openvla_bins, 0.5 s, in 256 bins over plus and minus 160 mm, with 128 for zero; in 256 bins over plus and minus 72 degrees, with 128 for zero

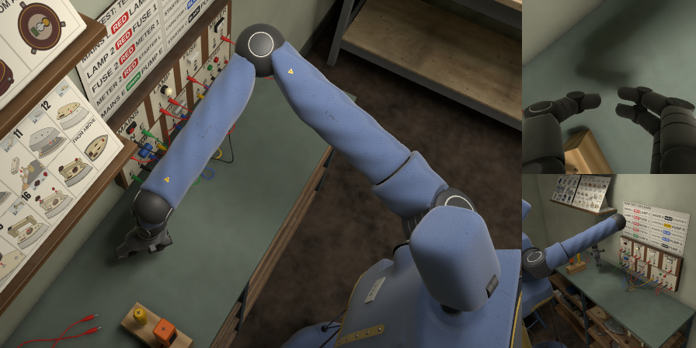R -346 218 1451, -30 41 86, 85 -29 43, 23, tips 0 -23 159, 15 22 160, -15 22 160. Base. Camera 1489, 7 -48 -87

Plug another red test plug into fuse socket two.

117 140 129 136 118 107 39 128 128 128 128 128 128 128 128 128 128 128 128
